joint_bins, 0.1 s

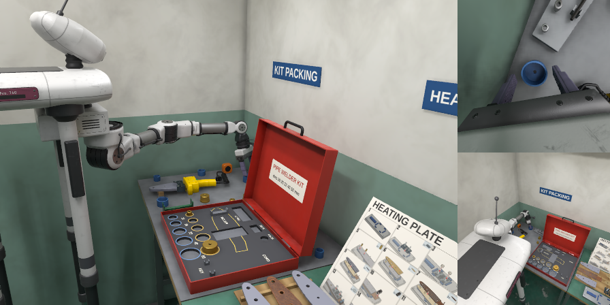R joints -38 91 95 49 75 77 54, 936 110 57, 13 -22 -97, -89 -46 -2, 73. Torso joints 585. Base. Camera -6 -1250 676, 49 82 -30, 86 -51 1

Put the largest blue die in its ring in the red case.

128 127 128 128 128 127 128 169 128 128 128 128
